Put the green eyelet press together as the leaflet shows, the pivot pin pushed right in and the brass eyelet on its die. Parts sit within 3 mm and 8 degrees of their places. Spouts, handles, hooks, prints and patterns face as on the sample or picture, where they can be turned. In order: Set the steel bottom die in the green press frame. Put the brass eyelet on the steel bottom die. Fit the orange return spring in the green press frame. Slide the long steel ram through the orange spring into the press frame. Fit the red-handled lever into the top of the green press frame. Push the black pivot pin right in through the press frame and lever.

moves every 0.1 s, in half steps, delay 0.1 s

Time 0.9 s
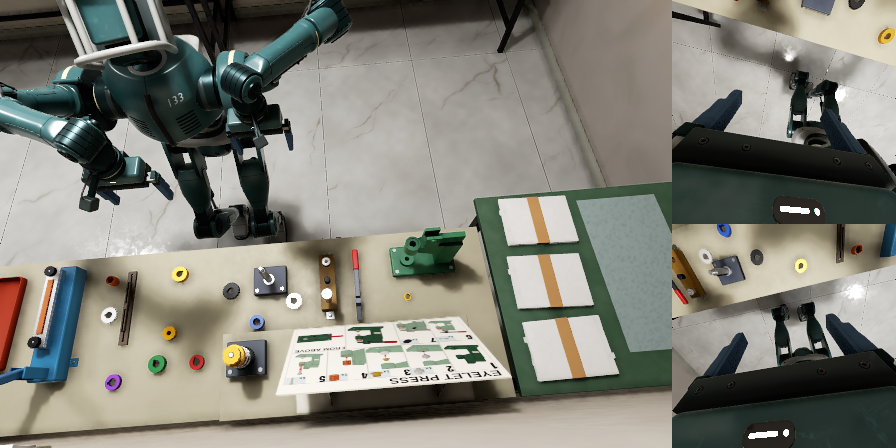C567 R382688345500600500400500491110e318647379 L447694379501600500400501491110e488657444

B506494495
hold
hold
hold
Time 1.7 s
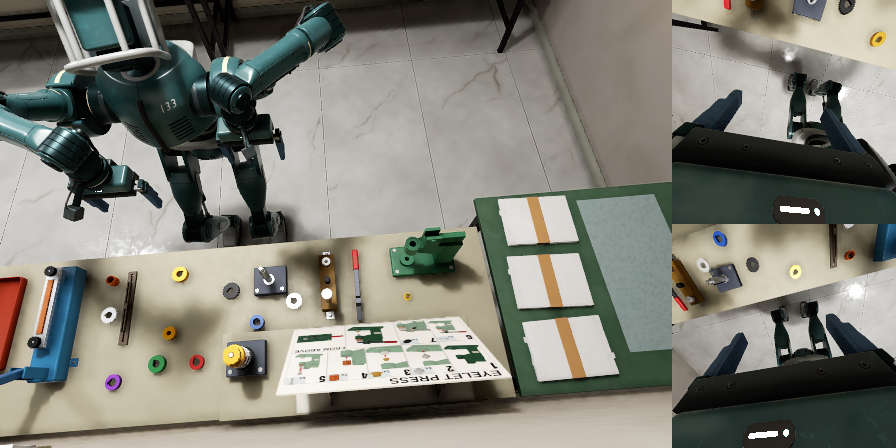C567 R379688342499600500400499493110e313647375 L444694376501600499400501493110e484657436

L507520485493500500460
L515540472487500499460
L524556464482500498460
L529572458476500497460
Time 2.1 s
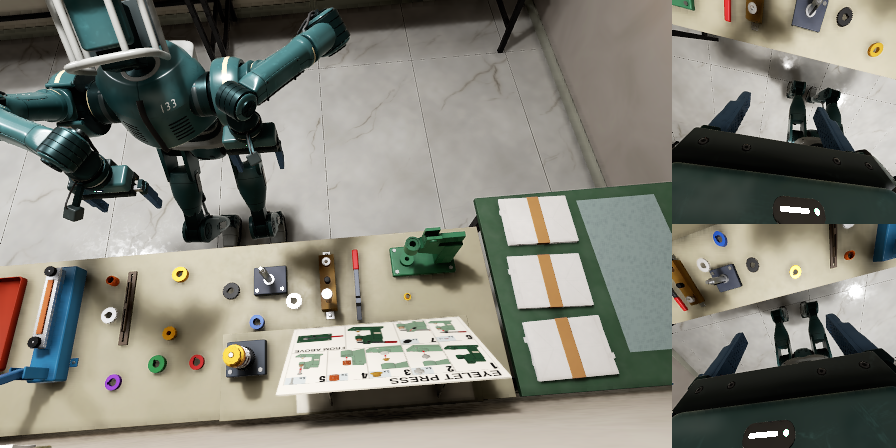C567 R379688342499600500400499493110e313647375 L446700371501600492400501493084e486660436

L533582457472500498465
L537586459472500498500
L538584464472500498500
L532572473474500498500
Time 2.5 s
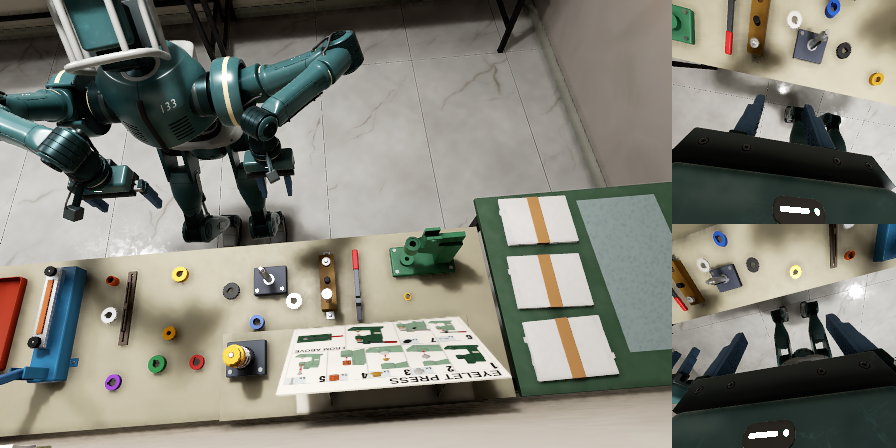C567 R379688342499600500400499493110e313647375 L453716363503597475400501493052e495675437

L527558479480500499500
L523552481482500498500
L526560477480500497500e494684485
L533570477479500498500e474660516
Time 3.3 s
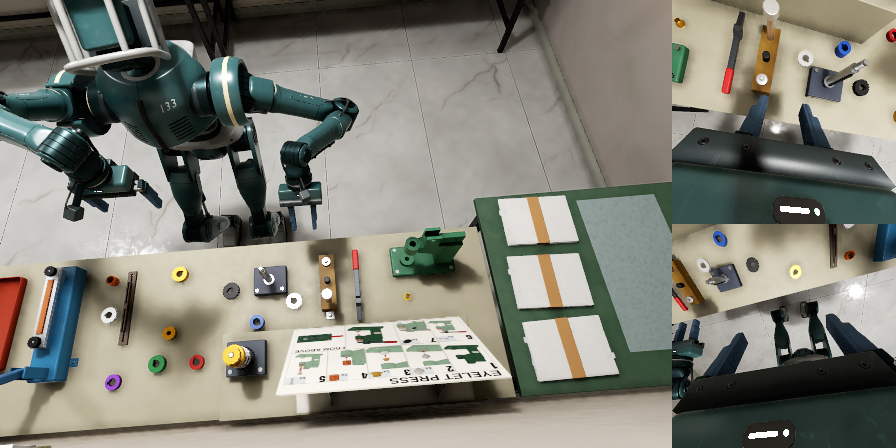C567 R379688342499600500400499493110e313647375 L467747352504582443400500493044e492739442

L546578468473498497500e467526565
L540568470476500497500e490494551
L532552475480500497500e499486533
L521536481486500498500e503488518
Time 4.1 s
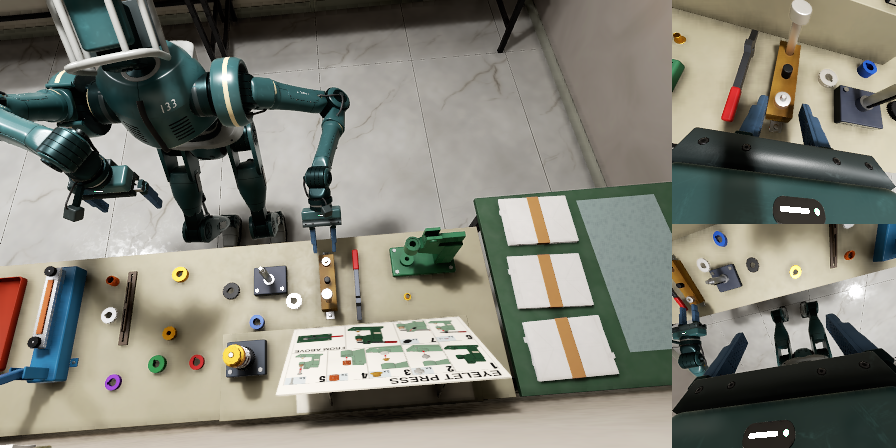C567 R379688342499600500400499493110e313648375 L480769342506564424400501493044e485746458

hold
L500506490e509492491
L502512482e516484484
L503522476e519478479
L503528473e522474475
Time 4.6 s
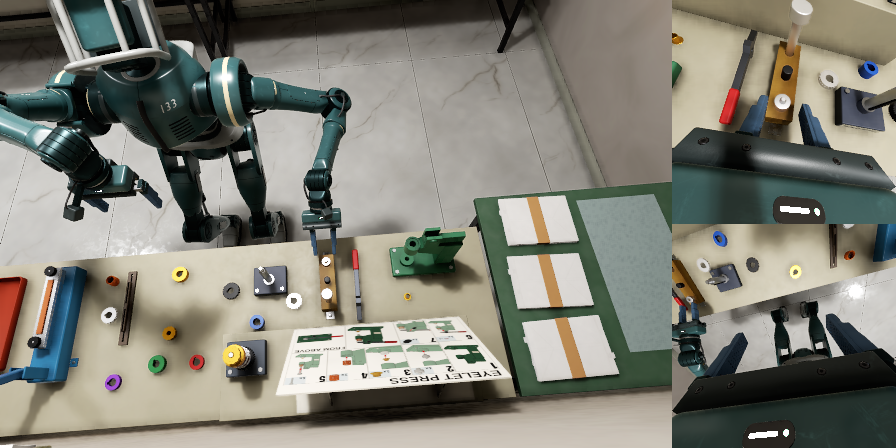C567 R379688342499600500400499493110e313648375 L480770340506564424400501493044e487744456

L501526477e518478477
L501520484e513486484
L500510493e506494491
Le502498496
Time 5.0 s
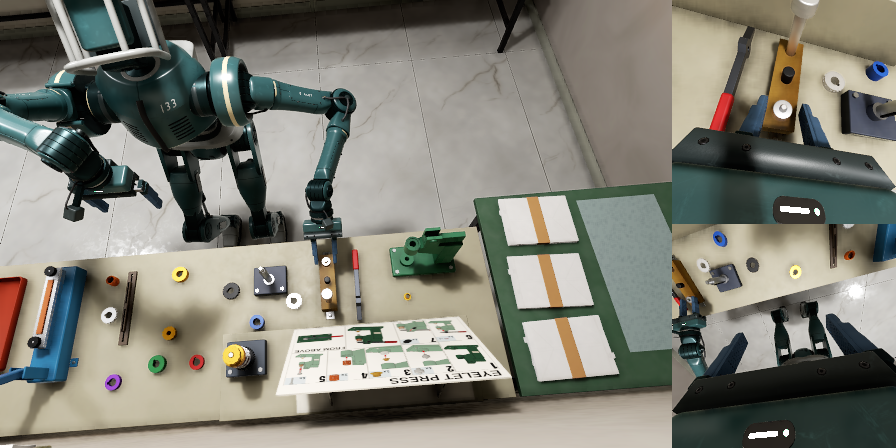C567 R379688342499600500400499493110e313647375 L480776335506564424400501493044e490740451

L500500500
L500500500500502500477
hold
hold
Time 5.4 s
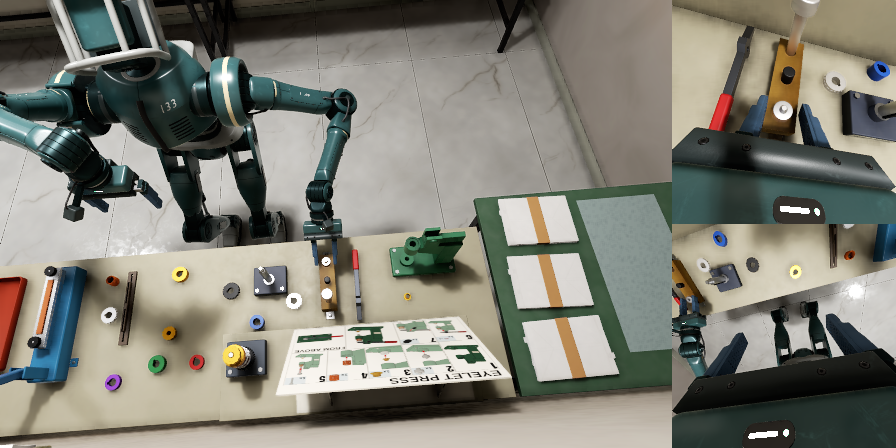C567 R379688342499600500400499493110e313648375 L480776335506564424400501493042e491739451

hold
L500502500
hold
L500502500500500500494
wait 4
L500490500
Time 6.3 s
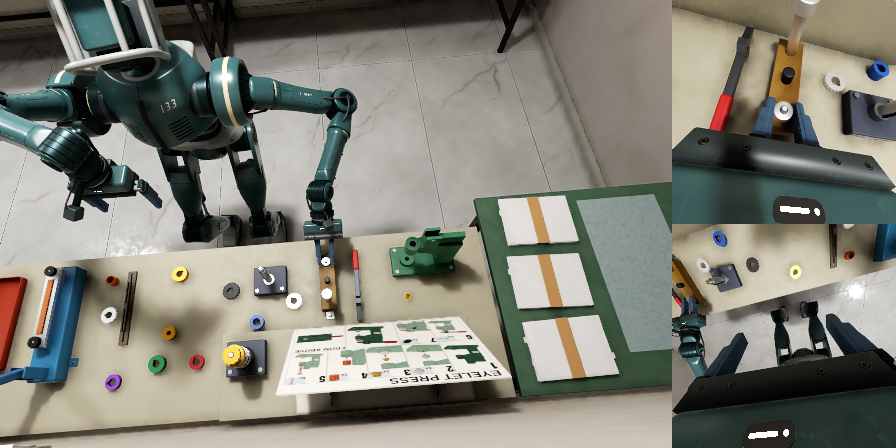C567 R379688342499600500400499493110e313648375 L480776335506564423400501494025e491739451

L500478500
L500462500
L504454502500498500500
L519460506500494500500
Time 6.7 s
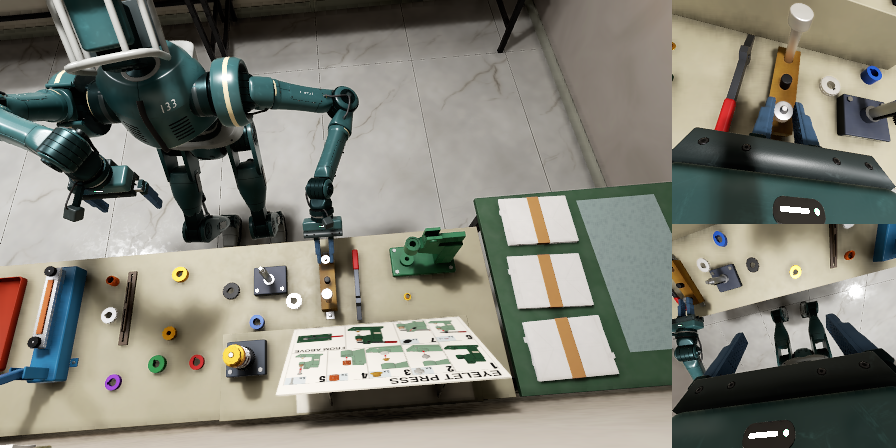C567 R379688342499600500400499493110e313648375 L480772335506564424400501493025e492737451

L537468511500488500500
L561478521500482500500e488512521
L585486531500476500500
L599498536500472500500
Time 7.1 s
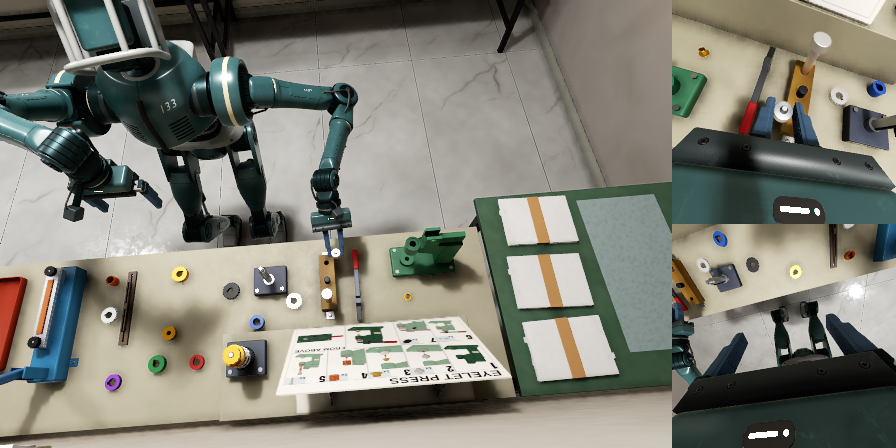C567 R379688342499600500400499493110e313647375 L491764338514564425401501483025e492736454

L603510535499470498500
L603518532499470498500
L606522528500470500500
L604524520500472500500
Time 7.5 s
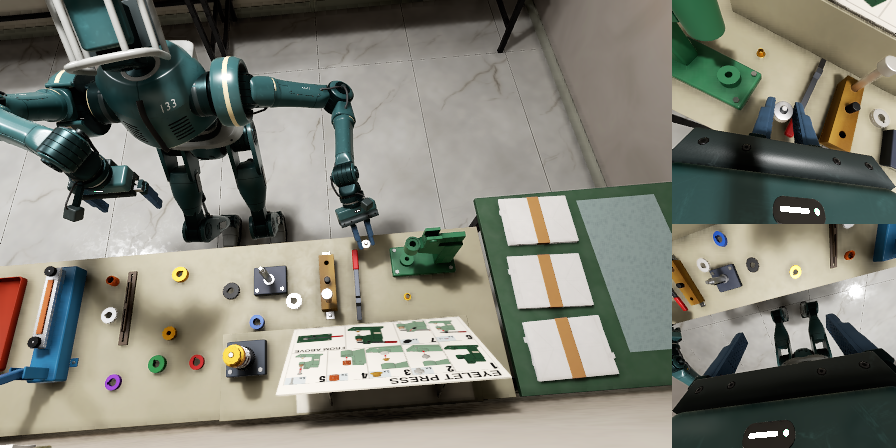C567 R379688342499600500400499493110e313647375 L513767346530564429408500462025e488740459

L600522510499472498500
L582516499499478498500
L564510487500484500500e512498465
L550504470500490500500
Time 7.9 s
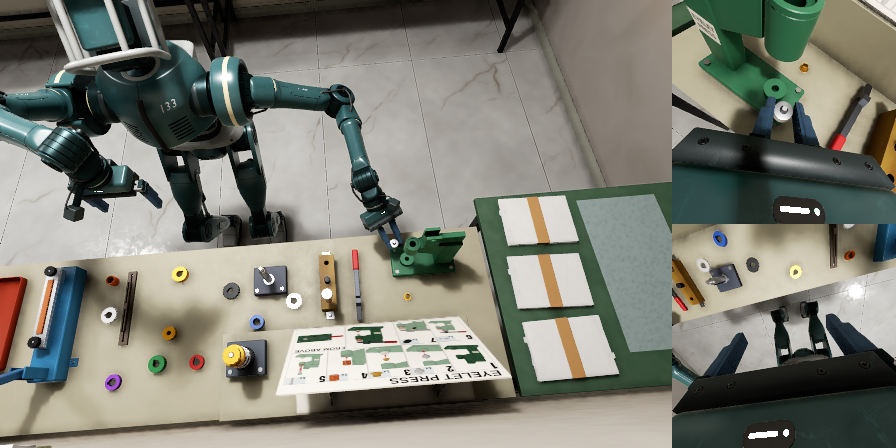C567 R379688342499600500400499493110e313647375 L533771347542564436416500445025e489740456

L539500458
L528500463
L517498476
L508498490
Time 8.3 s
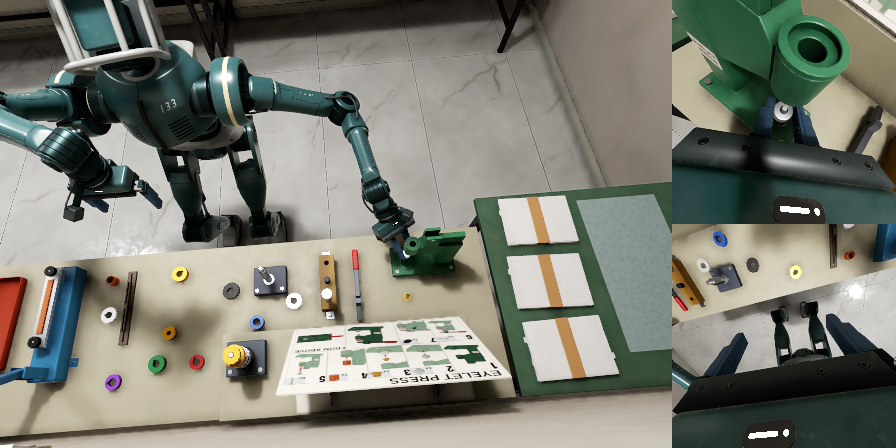C567 R379688342499600500400499493110e313647375 L541771339544564437418500443025e493737446

L502498496
hold
hold
L498506501
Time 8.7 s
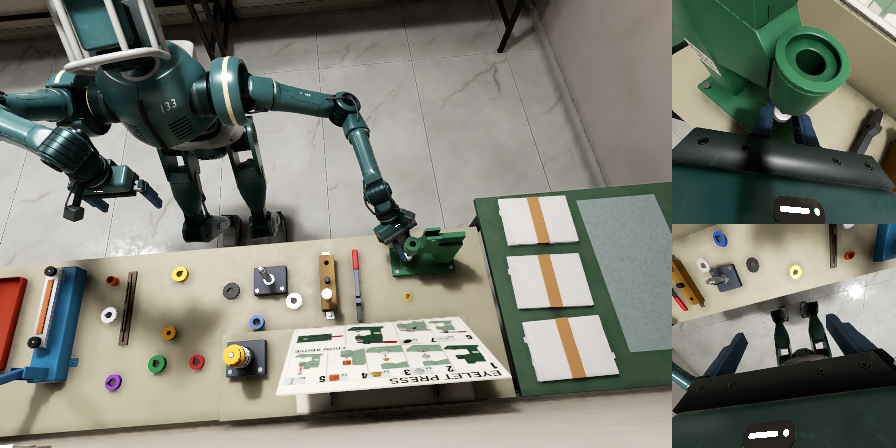C567 R379688342499600500400499493110e313647375 L542771338544564437418500443025e494736445

L498512501
L500514500
L500512500
L500512500
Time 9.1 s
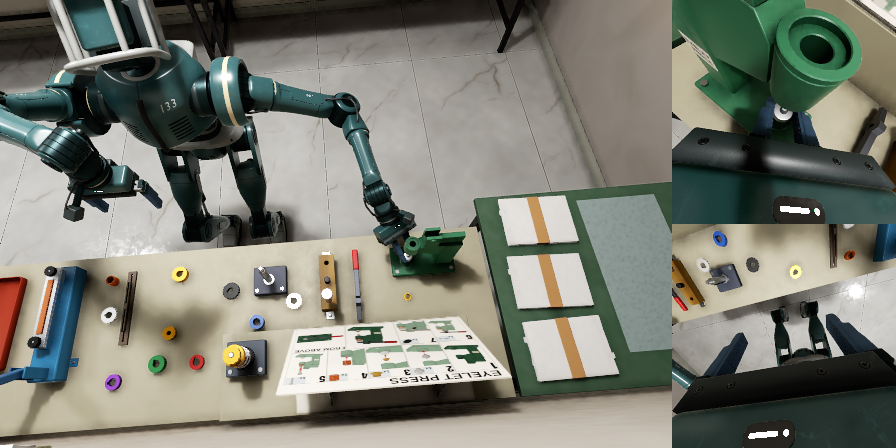C567 R379688342499600500400499493110e313647375 L542773338544564437418500443025e493736445

L500512500
L500516500
L500522500
hold
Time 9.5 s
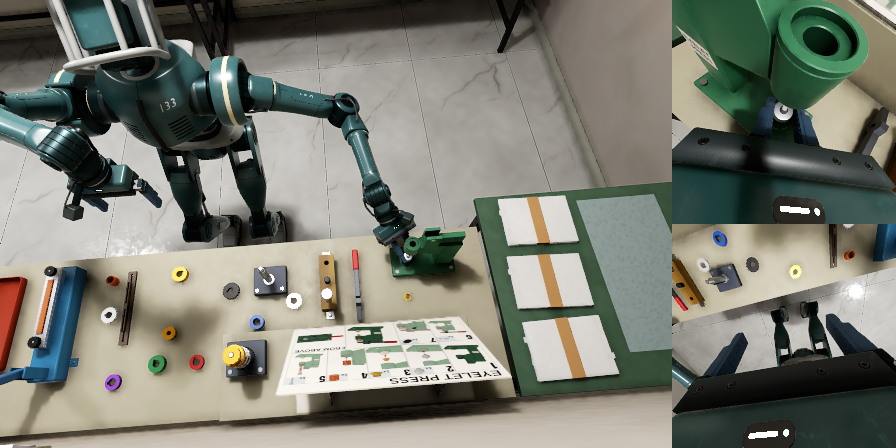C567 R379688342500600500400500493110e313647375 L542774338545563436418500443025e493737445

hold
hold
hold
L500500500500500500513
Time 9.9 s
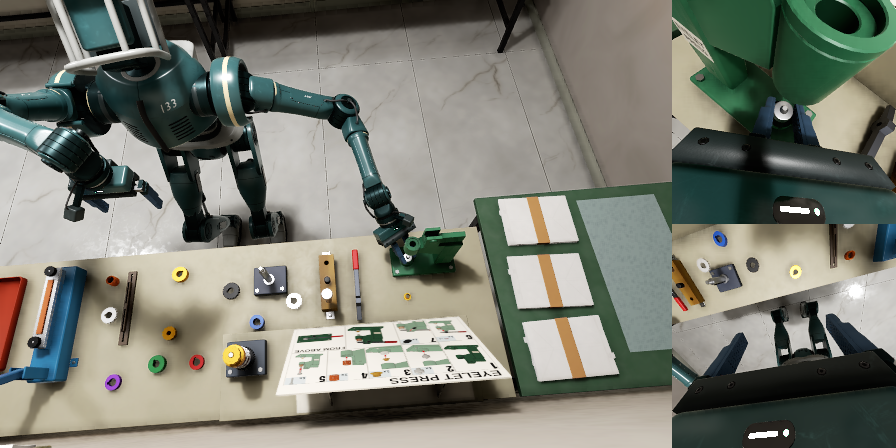C567 R379688342499600500400499493110e313647375 L542777338544564437418500443025e493738444

hold
hold
hold
hold
hold
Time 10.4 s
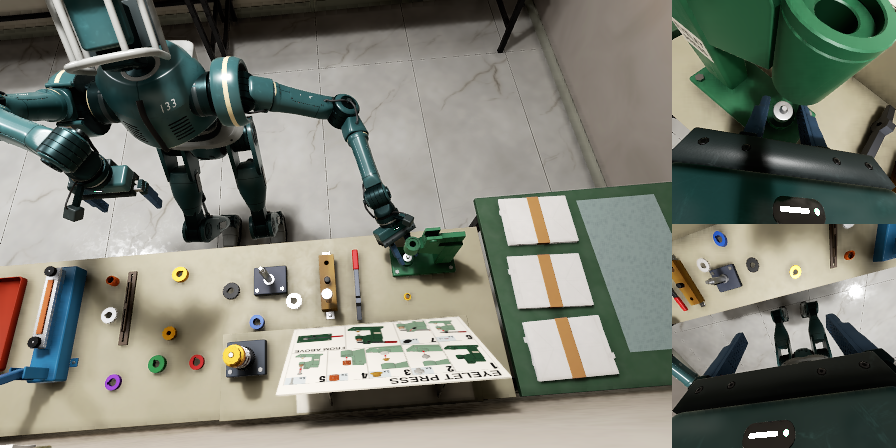C567 R379688342499600500400499493110e313647375 L542777338544564437418500443038e493738444

hold
L495494506
L487486516
L476486532
L470490541
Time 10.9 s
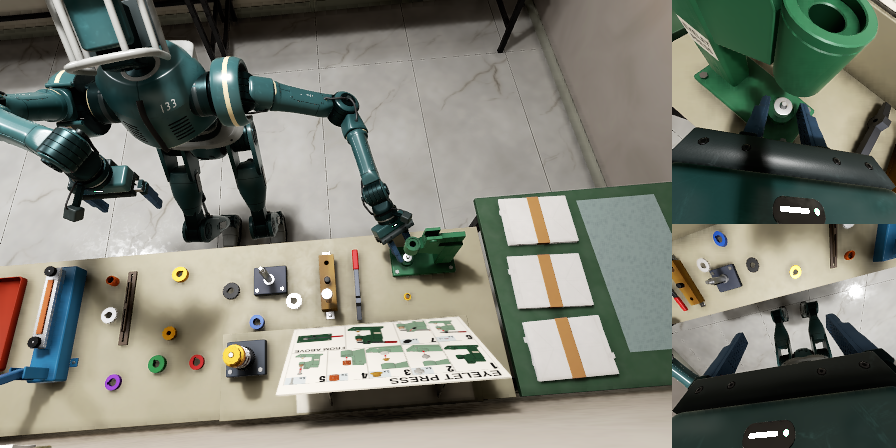C567 R379688342499600500400499493110e313647375 L540775341544564437418500443038e492738446

L471492535
L471494518501498502496
L466496487501494502500e496516488
L465496456503490500500e505512458
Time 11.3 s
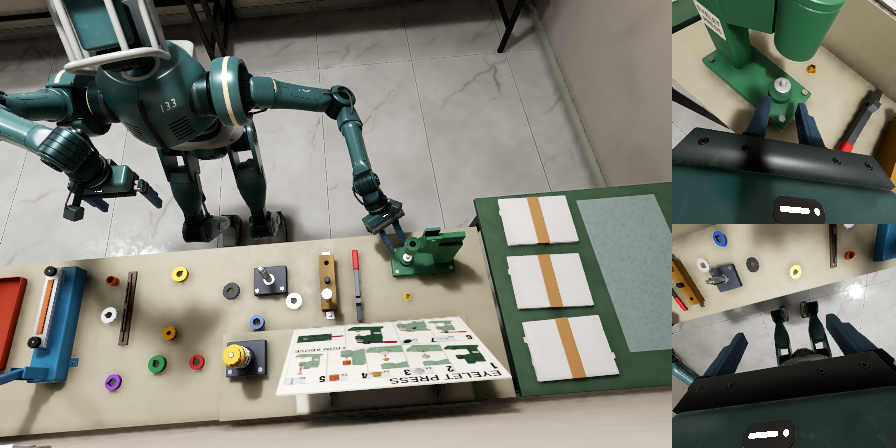C567 R379688342499600500400499493110e313647375 L533773347545564438419500442034e490740454

L469496431503488500500
L474496418502486503500e521482412
L492502420502484503500e512492406
L513508425504484502500e490516406
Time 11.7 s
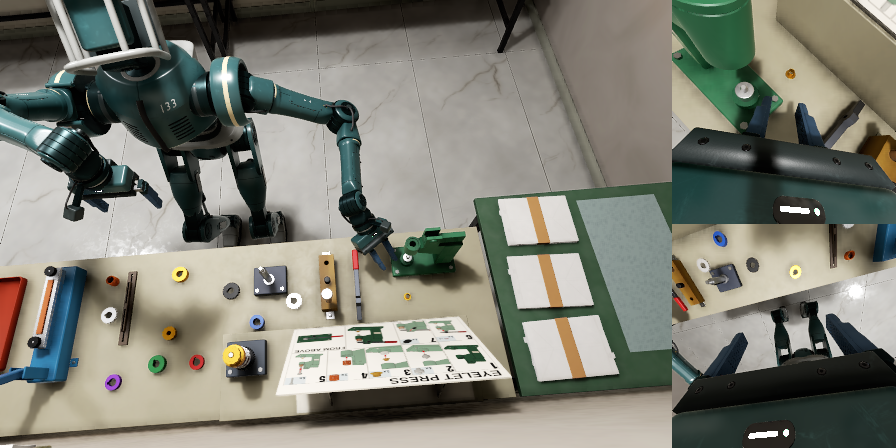C567 R379688342499600500400499493110e313647375 L527772332550566444425500434034e492740440

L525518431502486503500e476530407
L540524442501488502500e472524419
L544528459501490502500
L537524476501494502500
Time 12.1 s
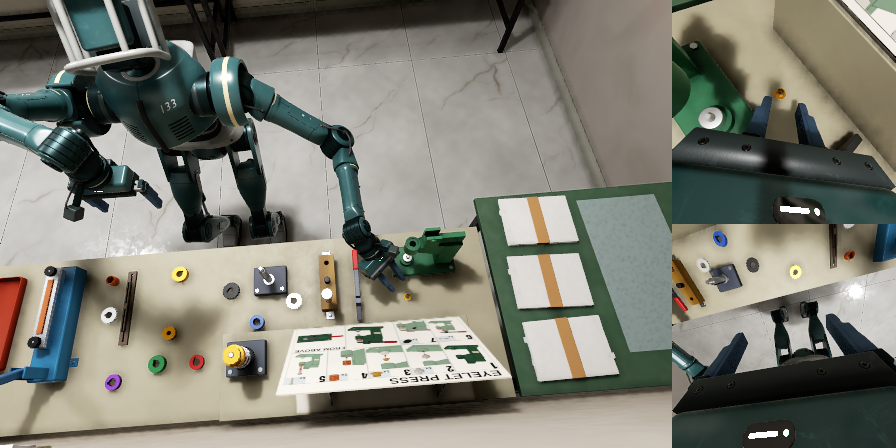C567 R379688342499600500400499493110e313647375 L534776318555568451433501426034e488744420

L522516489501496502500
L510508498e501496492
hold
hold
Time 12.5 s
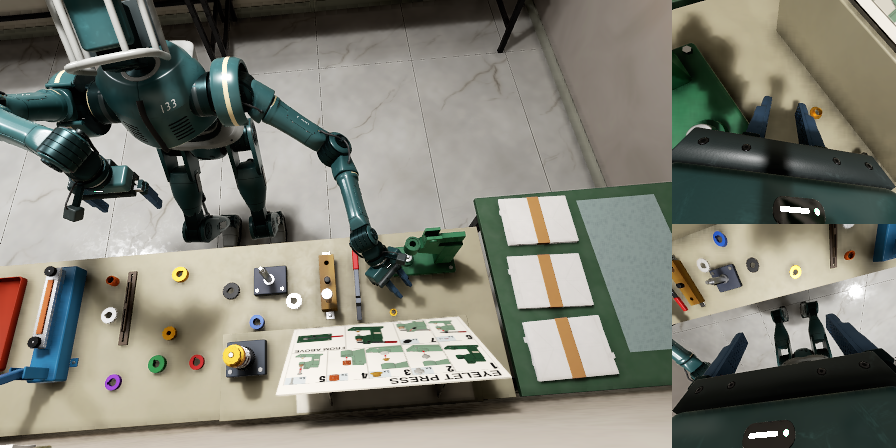C567 R379688342499600500400499493110e313648375 L539779316556568453435501424034e486744414

hold
hold
L493500493500504500500
L484500484500508500500e503492498
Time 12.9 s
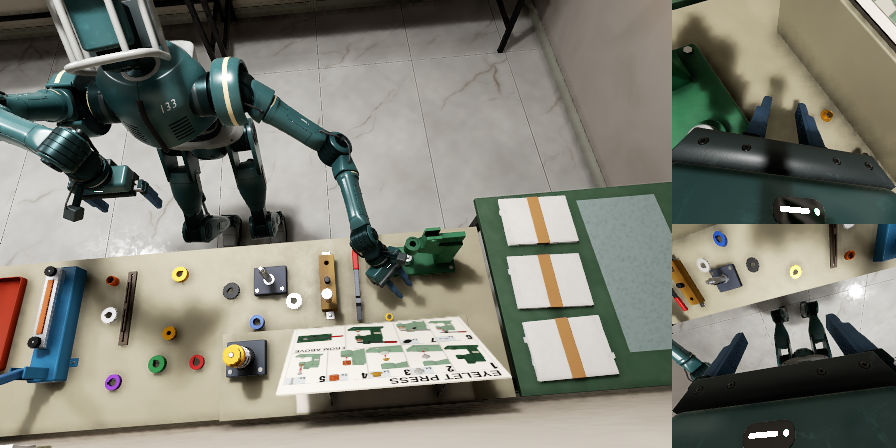C567 R379688342499600500400499493110e313648375 L539779316556568453435501424034e487744414

L472500471500516500500e505486494
L465498461500522500500
L461498454500526500500
L460500457500526500500
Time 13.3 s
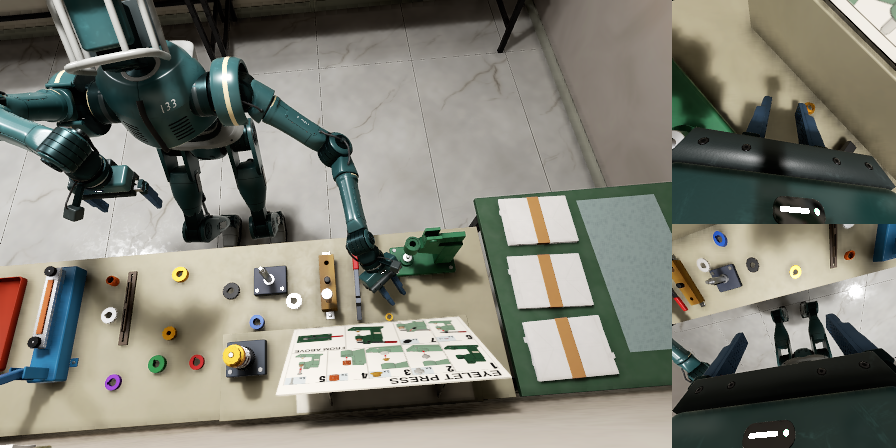C567 R379688342499600500400499493110e313648375 L532779309549568446425501433034e487742412

L468500469500518500500
L482498481500512500500
L491500491e503492498
L498500497
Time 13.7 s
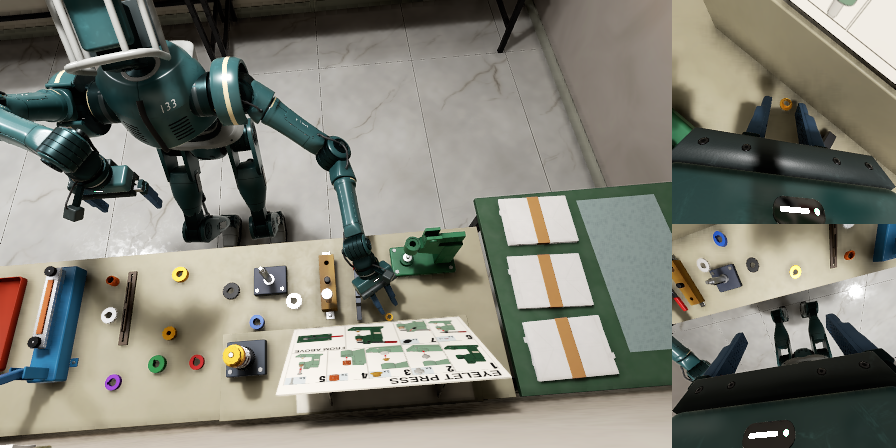C567 R379688342499600500400499493110e313648375 L527779303542568441418501443034e486742409

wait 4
L501500502
L501502502
hold
hold
hold
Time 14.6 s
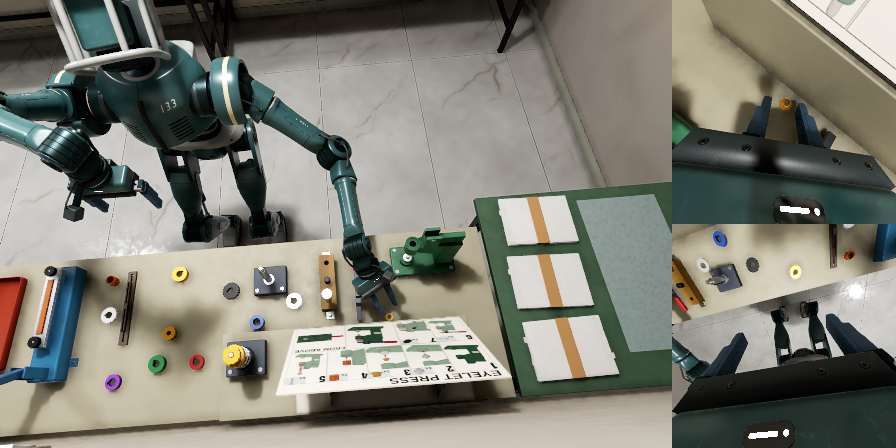C567 R379688342499600500400499493110e313647375 L526779303542568440417501444034e486741409

L500506493
L501514484
L503522480
L508528480e490496472
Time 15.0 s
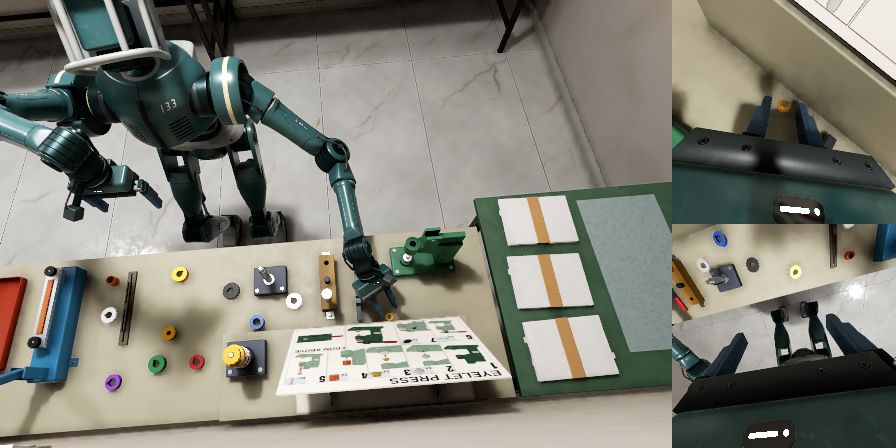C567 R379688342499600500400499493110e313647375 L527781301542568440417501444034e485742407

L510526483e494490477
L508518487e495492482
L503510493
hold
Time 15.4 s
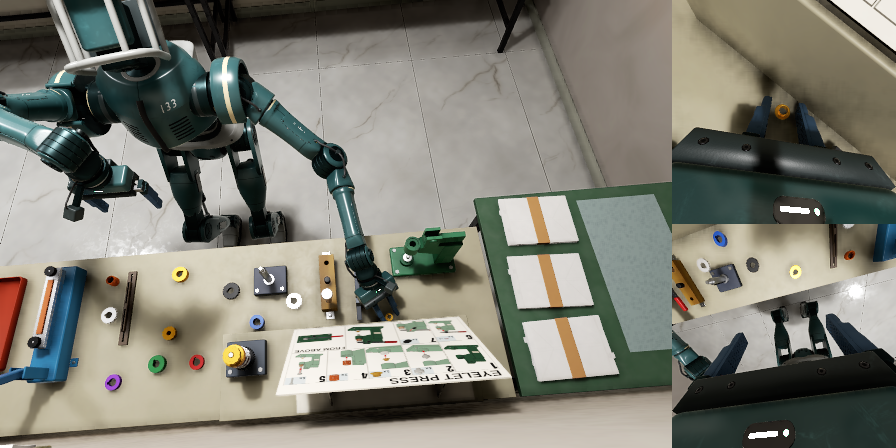C567 R379688342499600500400499493110e313648375 L528786297542568440418501443034e483741402

hold
L501500502500500500476
hold
hold
hold
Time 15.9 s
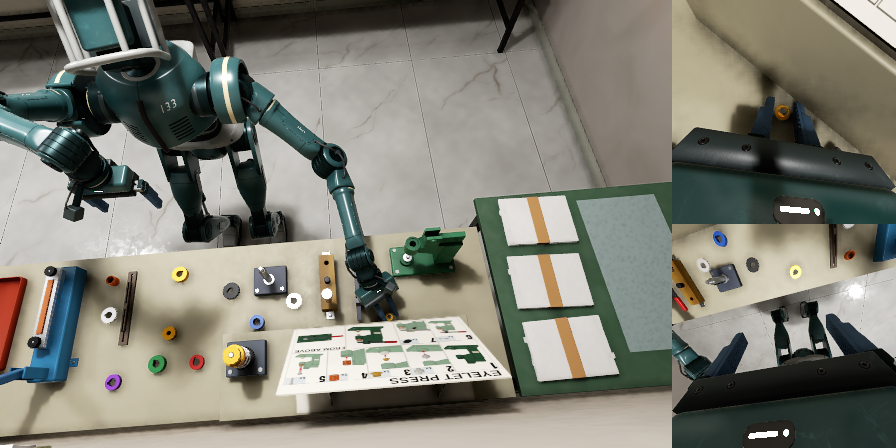C567 R379688342499600500400499493110e313648375 L529786297542568440417501444022e483741402

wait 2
L500500500500500500497
L500500500500500500497
L500500500500500500497
L500500500500500500497
L500500500500500500497
L500500500500500500497
L500500500500500500497
L500500500500500500497
L500500500500500500497
L500500500500500500497
L500498500500500500496
L500490500
L501478502
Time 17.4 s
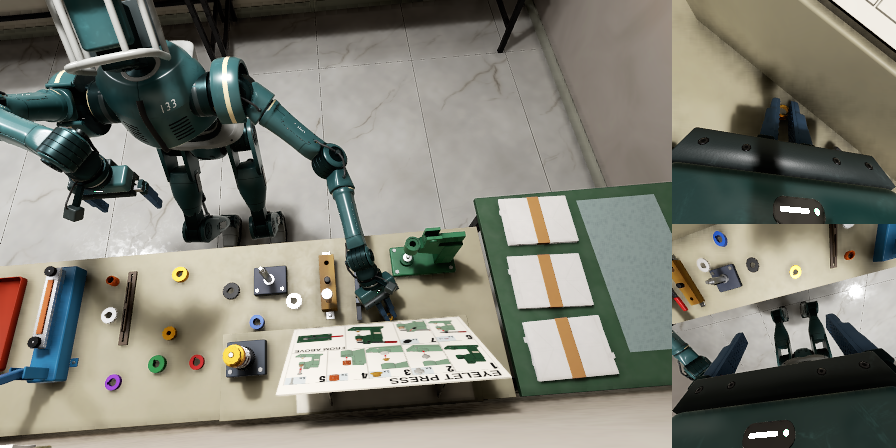C567 R379688342499600500400499493110e313648375 L529786298542568440417501444013e483740402

L501468512500494500500
L497464524498488501500
L496462547500480500500
L493462566500472500500
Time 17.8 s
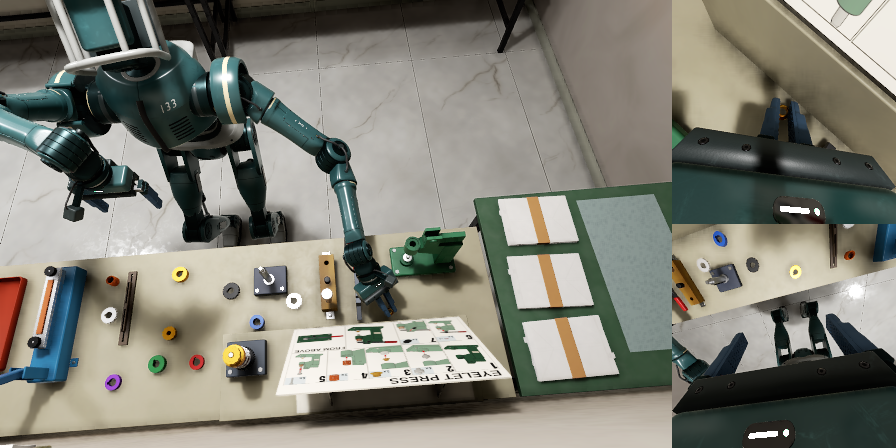C567 R379688342499600500400499493110e313648375 L528779301545568443421500438013e486739405

L491466582500466500500
L491474592500464500500
L496480598500462500500e524478559
L501484599500462500500e522472556
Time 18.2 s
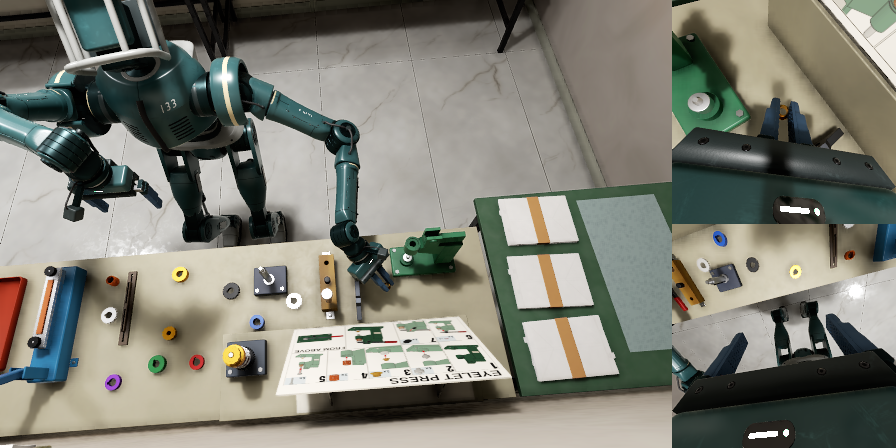C567 R379688342499600500400499493110e313648375 L526772320559568455439500421013e492735418

L514488593500464500500e520464549
L525492585501468502500e518460539
L535496564501474502500
L539496538502480499500
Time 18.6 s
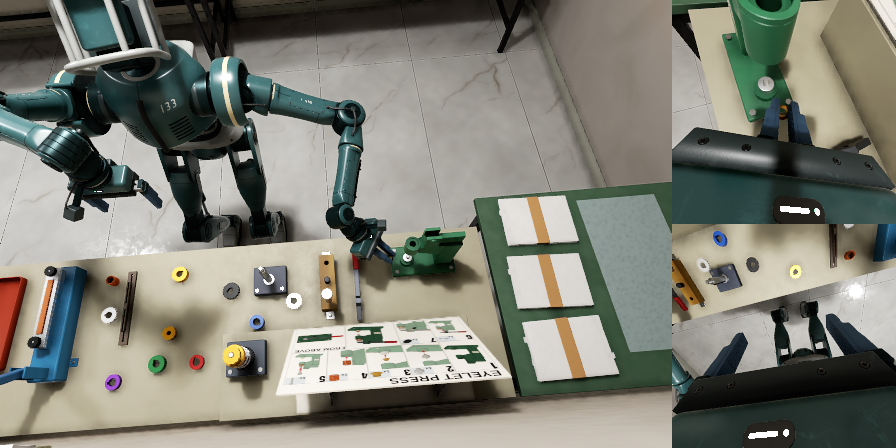C567 R379688342499600500400499493110e313647375 L529769337567567469459500409013e497727429

L545498512502488499500
L551500493
L544502489
L529502492500500500500
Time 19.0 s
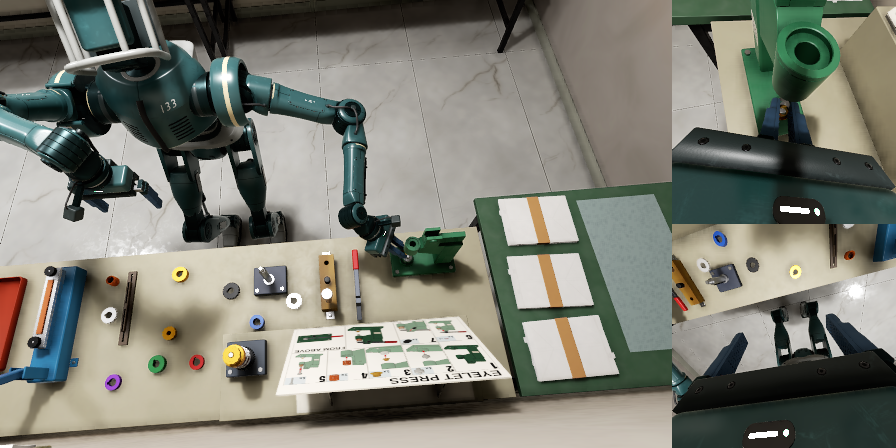C567 R379688342499600500400499493110e313648375 L540769341570568477468501405013e497726429

L515500494
hold
hold
hold
hold
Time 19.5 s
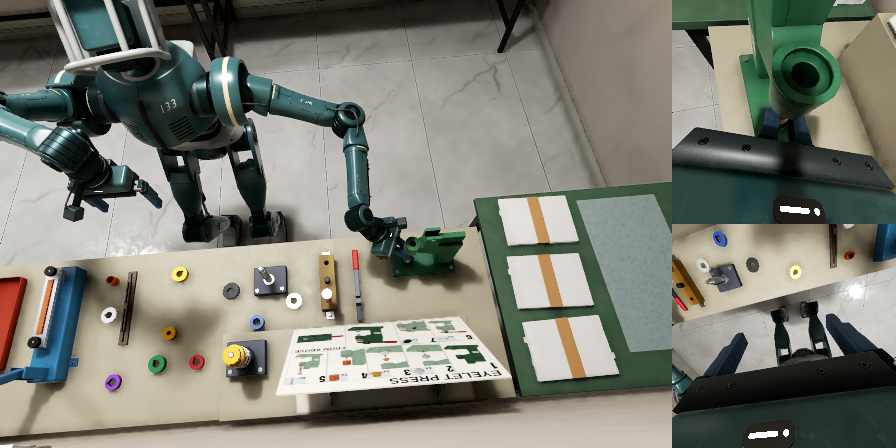C567 R379688342499600500400499493110e313647375 L543769340570567477468500405013e497727427

hold
L500498500
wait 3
L500504500
L500508500
L500512500
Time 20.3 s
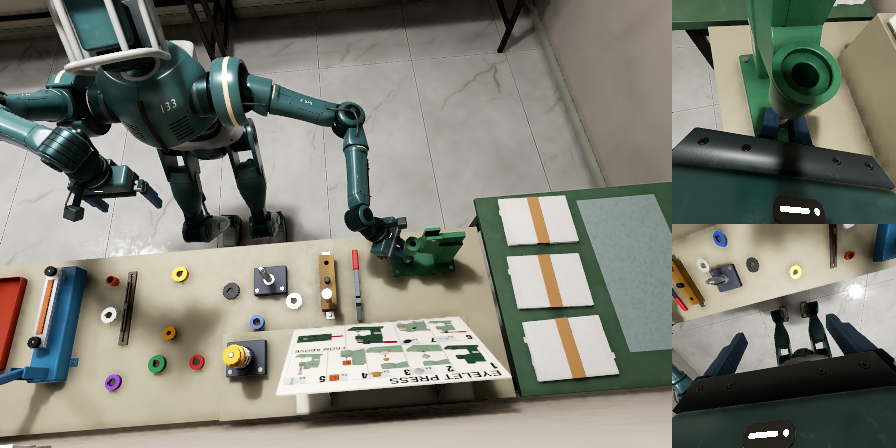C567 R379688342499600500400499493110e313647375 L543769340570567477468500405013e497727427

L500510500
L500508500
L500508500
L500510500
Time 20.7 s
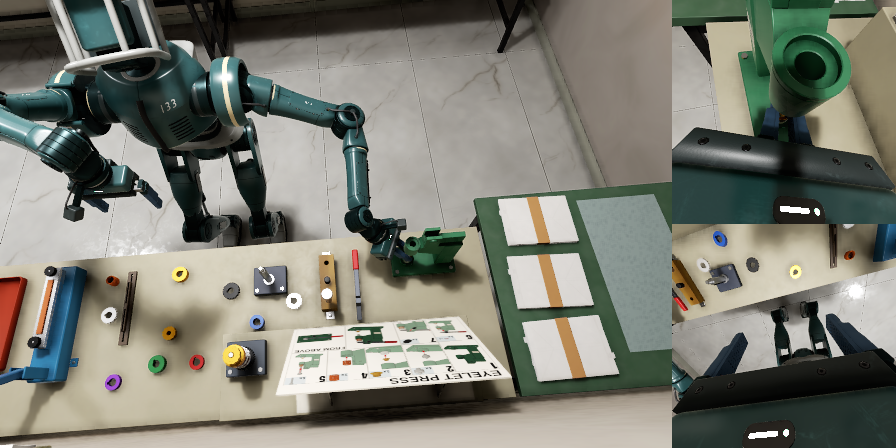C567 R379688342499600500400499493110e313647375 L543771340570568477468500405013e497728427

L501510502
L501506502
L500502500
hold
